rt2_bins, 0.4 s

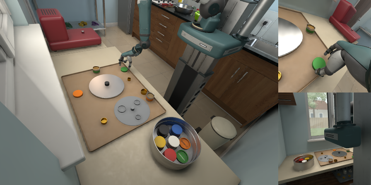R 385 -284 44, 18 10 -98, 50 -86 0, 41, tips 15 9 124, 15 85 126, 6 43 74. Base. Camera 815 434 626, -46 -53 -71, -83 54 14

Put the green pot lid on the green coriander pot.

0 128 128 112 128 128 128 145 128 128 128 128 128 128 128 128 128 128 128 128
